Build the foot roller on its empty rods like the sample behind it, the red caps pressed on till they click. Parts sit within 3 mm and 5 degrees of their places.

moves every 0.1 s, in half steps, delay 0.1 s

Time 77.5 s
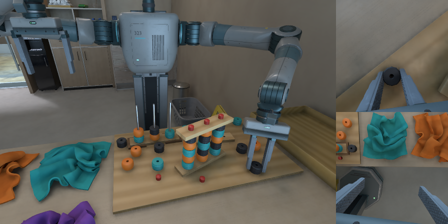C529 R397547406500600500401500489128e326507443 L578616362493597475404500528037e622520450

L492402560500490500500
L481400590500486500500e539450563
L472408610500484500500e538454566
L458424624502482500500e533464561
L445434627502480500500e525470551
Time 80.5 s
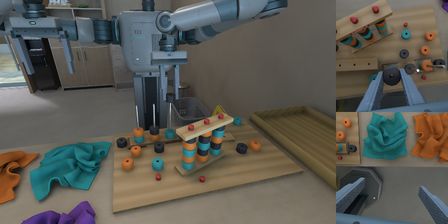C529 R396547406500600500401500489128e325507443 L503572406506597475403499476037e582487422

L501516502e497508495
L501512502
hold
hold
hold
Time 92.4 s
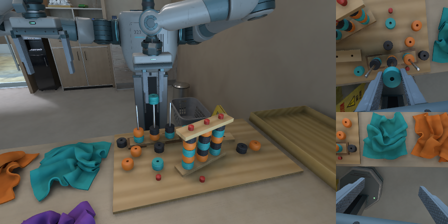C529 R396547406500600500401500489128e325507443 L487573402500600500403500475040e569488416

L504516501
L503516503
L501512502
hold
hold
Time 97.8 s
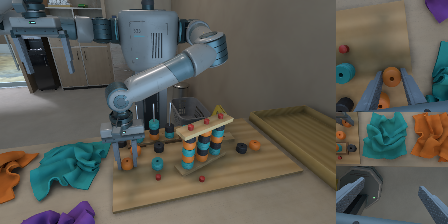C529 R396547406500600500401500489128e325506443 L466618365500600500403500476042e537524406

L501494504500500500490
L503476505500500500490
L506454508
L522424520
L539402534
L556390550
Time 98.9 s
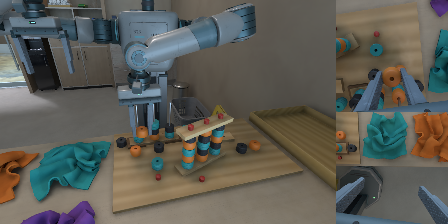C529 R397547406500600500401500489128e325506443 L480590378500600499403499475042e556504409

L578400588
L581408593
L579424601e589448550
L578446603e585458551
L567474592e570476541
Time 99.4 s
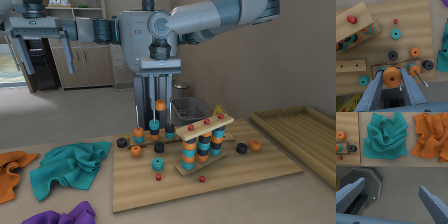C529 R396547406500600500401500489128e325506443 L495572395500600499403499476042e575491417

L552496574e552490531
L532506549
hold
hold
hold
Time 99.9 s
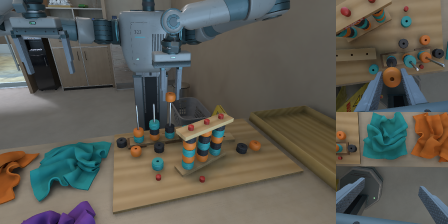C529 R396547406500600500401500489128e325507443 L503571406500600500403500476042e585488423

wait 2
L503504503
L503508503
L503512503
L504514501
L501516502
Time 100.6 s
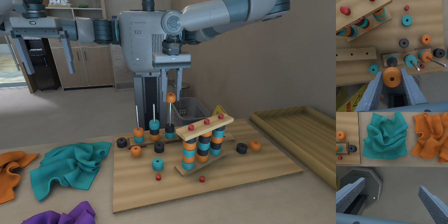C529 R396547406500600500401500489128e325507443 L503572406500600500403500476042e585489423

L501516502
hold
L501506502
hold
hold
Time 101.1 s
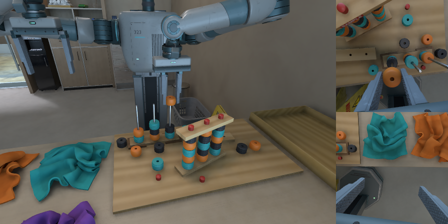C529 R396547406500600500401500489128e325507443 L503575406500600500403500475042e585490423

hold
L501532502
L501566502
L501608502e493566478
L501626502
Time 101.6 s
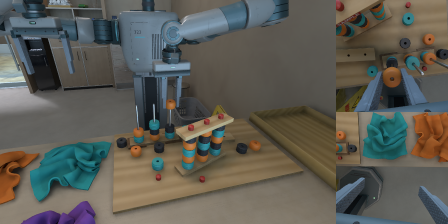C529 R396547406500600500401500489128e325507443 L503583406500600500403500475042e585496421

L501616502
L501588502
L503552503
hold
hold
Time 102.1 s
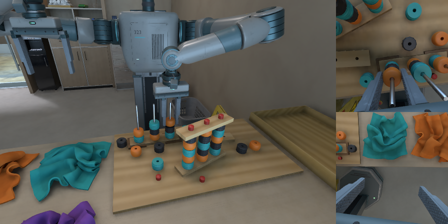C529 R396547406500600500401500489128e325507443 L503600406500600500403500476042e583506418

L501502502
hold
hold
L501498502500500500514
hold
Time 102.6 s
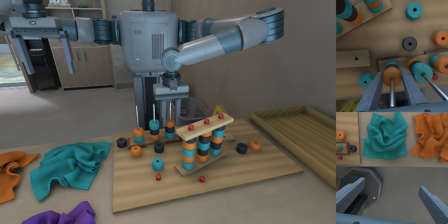C529 R396547406500600500401500489128e325507443 L503601406500600500403500476053e583506418

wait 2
L501500504
L500500516500506500500
L499502531500512500500
L502504544500524500500
L506508551500536500500
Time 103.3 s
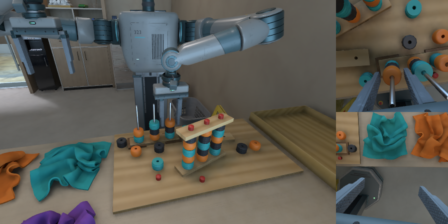C529 R396547406500600500401500489128e325507443 L503601409500600500402500479056e583507418

L519508550500544500500e519502508
L531510542500550500500e525500514
L541510534500550500500e539500519
L545510527500552500500e544504523
L548512522500552500500e545504525
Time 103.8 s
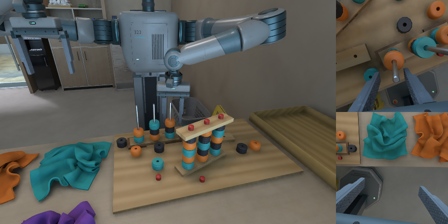C529 R396547406500600500401500489128e325506443 L508603417500600500400500509056e589507421

L550514516500552500500e545506527
L553514510500550500500e546506529
L554514507500548500500e550508532
L552514506500540500500e546508531
L546514505500530500500e539508528
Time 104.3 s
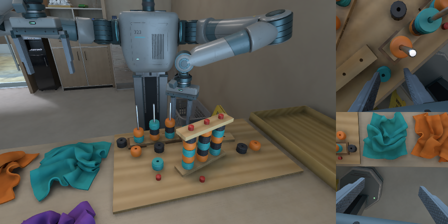C529 R396547406500600500401500489128e325507443 L516605419500600500408500539056e596508425

L532508503e524502518
L518504502
hold
hold
hold
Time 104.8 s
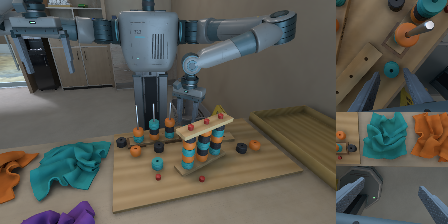C529 R396547406500600500401500489128e325507443 L522607419500600500414500551056e601508429

hold
L500516502
L498534501
L498552501
L500558500
L502548500
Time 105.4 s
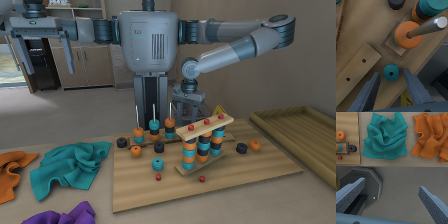C529 R396547406500600500401500489128e325507443 L522614419500600500414500551056e600513428

L502532500
L501516502
hold
hold
L500500502500500500460
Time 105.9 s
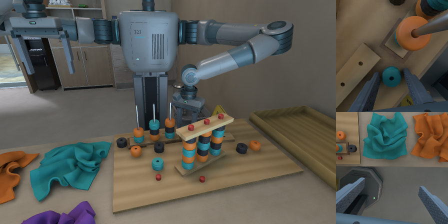C529 R397547406500600500401500489128e325507443 L522618419500600500414500551056e600517427

L500500502500500500460
L501498502500500500460
L501498502500500500490
L501494502500500500490
L500476502500500500490
L495452505500496500500
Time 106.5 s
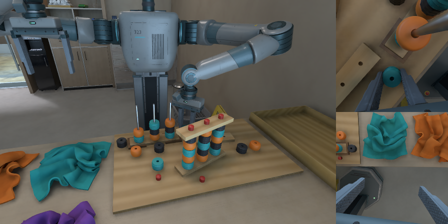C529 R397547406500600500401500489128e325507443 L522617419500600500414500551040e599516427

L475420509500486500500e485442492
L454396514500474500500
L428382516500464500500
L412380516500458500500
L401384510502454500500e416422464
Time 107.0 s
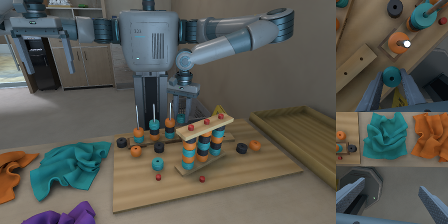C529 R397547406500600500401500489128e325506443 L514601421500600500408500539040e596507425

L395386500502452500500e405420465
L393390485502450500500e400420470
L390394472500448500500
L389404455500448502500
L391416441500450502500
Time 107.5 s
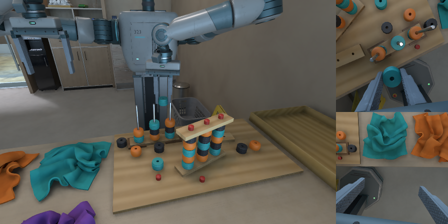C529 R396547406500600500401500489128e325506443 L494580418501600500400501506040e577491419

L395438424500454502500
L402462411500460502500e401484477
L421486416498470501500e415500478
L441502428498480501500
L465508455
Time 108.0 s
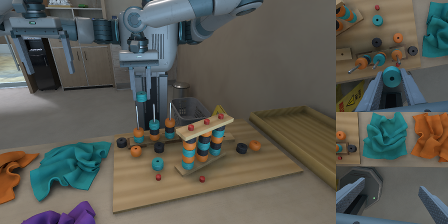C529 R396547406500600500401500489128e325506443 L474570403500600501402501478040e558484414

hold
hold
hold
hold
hold
L501502502
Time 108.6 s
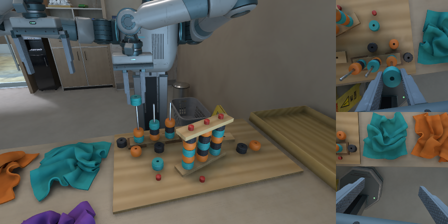C529 R396547406500600500401500489128e325506443 L471572398500600500403500475040e553486413

L503508503
L503512503
L503514503
L502514500
L501514502
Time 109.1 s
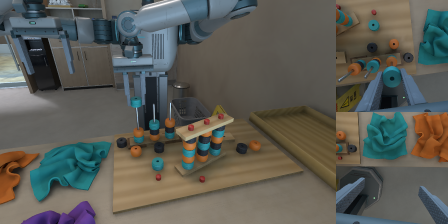C529 R396547406500600500401500489128e325506443 L471574398500600500403500475040e553487412

L501512502
hold
hold
hold
hold
L501530502
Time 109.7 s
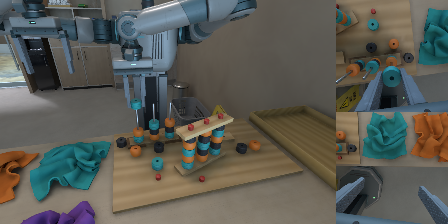C529 R396547406500600500401500489128e325506443 L471576398500600500403500475040e553488412

L501566502
L501606502e486566480
L502626500e484574480
L501614502
L501590502
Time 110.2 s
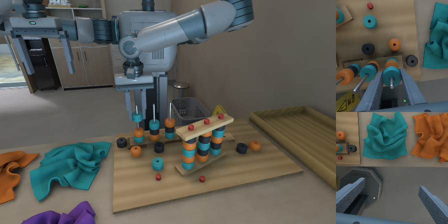C529 R396547406500600500401500489128e325506443 L471591398500600501403500475040e552496410

L501552502
hold
L501508502
hold
hold
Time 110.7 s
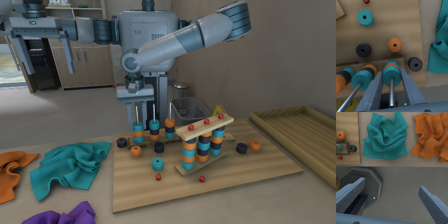C529 R396547406500600500401500489128e325506443 L471601398500600500403500475040e551503408

hold
L501498502500500500516
hold
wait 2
L502498499
L506500485500498500500
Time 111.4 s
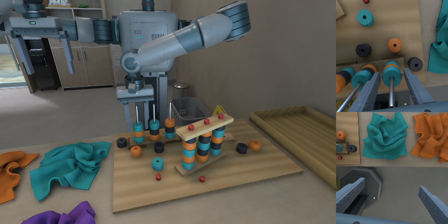C529 R396547406500600500401500489128e325506443 L471601398500600500403500475056e551503408

L512504466498494500500
L526508442496482499500
L539512423492472498500
L548512419491464496500
L554514420489458495500
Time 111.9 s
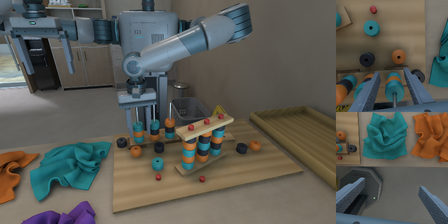C529 R396547406500600500401500489128e325506443 L476602387501600498407500464056e553505408

L556514427487456493500
L558514427487454493500
L560514428489456493500e506502501
L561512426489458493500e504504501
L555510433491468494500
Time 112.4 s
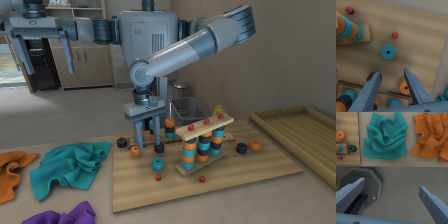C529 R396547406500600500401500489128e325506443 L486605374506600492420501440056e555506408

L543508447495478497500
L529506466497488497500
hold
hold
L504498501
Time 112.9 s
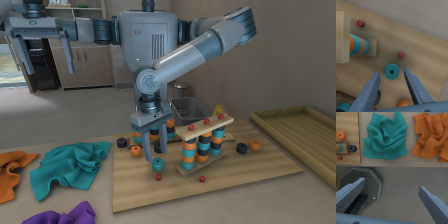C529 R396547406500600500401500489128e325507443 L492607365510599491428501430056e555507408

hold
hold
L504514501
L504532501
L504552501
L504556501
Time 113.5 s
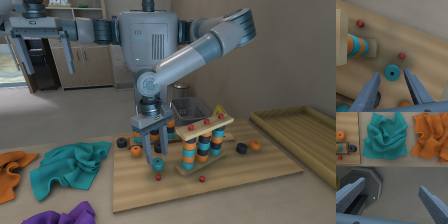C529 R396547406500600500401500489128e325507443 L493611365510599490428501430056e555510408

L501546502
L503530503
L501514502
L501506502
L501502502
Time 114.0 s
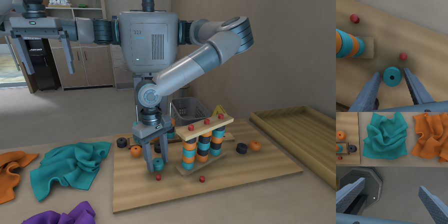C529 R396547406500600500401500489128e325507443 L493617365510599490428501430056e555514407

L501500502500500500460
L501498502500500500460
L501498502500500500460
L501498502500500500490
L501494502500500502490
L501476504500502502490
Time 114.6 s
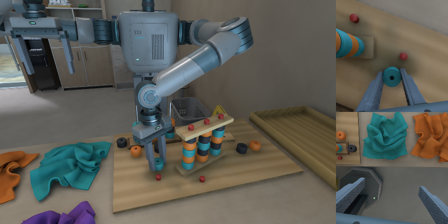C529 R396547406500600500401500489128e325507443 L493618365510599490428501430039e554514407

L502450509500504500500
L507416522500512500500
L515390541500522500500
L521374560500530500500e553408527
L526370574500536500500e560406533
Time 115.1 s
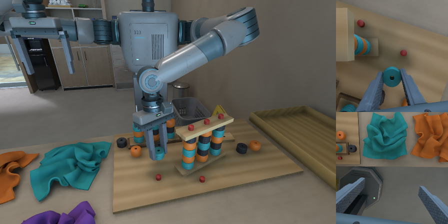C529 R396547406500600500401500489128e325507443 L494605368509599489423500436039e558507409

L527370585500538500500e563406539
L528372591502538500500e564412544
L529376595502538500500
L528382601502538500500
L528404609502538499500
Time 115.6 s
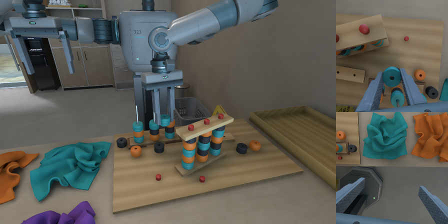C529 R396547406500600500401500489128e325506443 L499578386505599487409499459039e574485419

L526430615502534500500
L522466606502526499500e540470532
L519490587502516500500e526482522
L511504558e512492511
Le505500503
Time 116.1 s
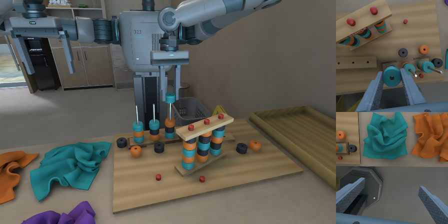C529 R396547406500600500401500489128e325506443 L503570405503599486403499475039e581478426

hold
L503500507500500500500
hold
hold
L503504503
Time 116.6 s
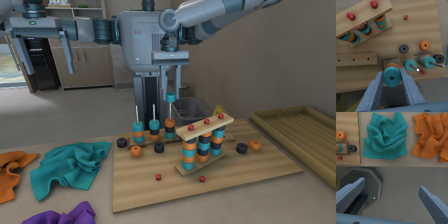C529 R396547406500600500401500489128e325506443 L503571406503599487403500475039e582478426

L504510501
L504514501
L502514500
L501514502
L501514502
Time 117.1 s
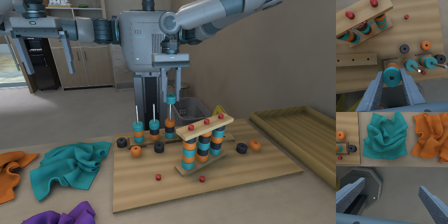C529 R396547406500600500401500489128e325506443 L503573406503599487403500475039e582480425

L501512502
hold
L501502502
hold
hold
L501524502
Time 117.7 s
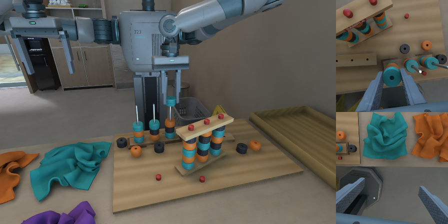C529 R396547406500600500401500489128e325506443 L503575406503599487403500475039e582481424

L501550502
L501578502
L501590502e488558473
L501582502
L501562502
